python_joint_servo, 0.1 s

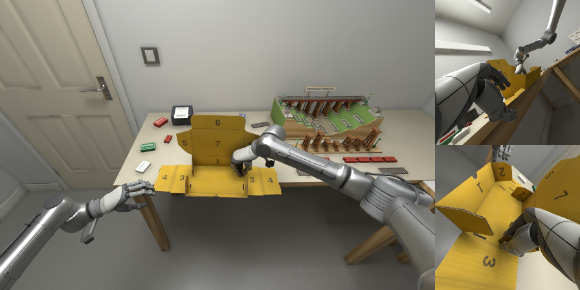R joints 47 41 -53 97 71 -61 -24, 646 -115 869, 5 -8 -100, 23 97 -7, 0, tips 17 41 134, 24 54 135, 6 55 135, -11 55 131. L joints 1 45 -7 97 136 -54 -90, 522 252 876, 35 -74 -58, -24 53 -82, 60, tips 12 -13 134, 25 -88 135, 6 -89 135, -11 -89 131. Torso joints 773. Base. Camera 135 0 1480, 75 -2 -66, -2 -100 0
right.servo_j([0.827, 0.717, -0.925, 1.695, 1.244, -1.066, -0.420])
right.gripper.move(0.000)
right.move_thumb(0.017, 0.041, 0.134)
right.move_index(0.024, 0.054, 0.135)
right.move_middle(0.006, 0.055, 0.135)
right.move_ring(-0.011, 0.055, 0.131)
left.servo_j([0.019, 0.784, -0.128, 1.701, 2.368, -0.941, -1.572])
left.gripper.move(0.060)
left.move_thumb(0.012, -0.013, 0.134)
left.move_index(0.025, -0.088, 0.135)
left.move_middle(0.006, -0.089, 0.135)
left.move_ring(-0.011, -0.089, 0.131)
torso.move(0.773)
base.move(0.000, 0.000, 0.000)

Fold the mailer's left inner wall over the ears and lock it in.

right.servo_j([0.822, 0.708, -0.932, 1.669, 1.241, -1.058, -0.434])
right.move_thumb(0.020, 0.067, 0.123)
right.move_index(0.022, 0.041, 0.129)
right.move_middle(0.006, 0.048, 0.131)
right.move_ring(-0.011, 0.052, 0.130)
left.servo_j([-0.097, 0.701, -0.047, 1.688, 2.429, -0.969, -1.697])
left.move_ring(-0.011, -0.090, 0.131)
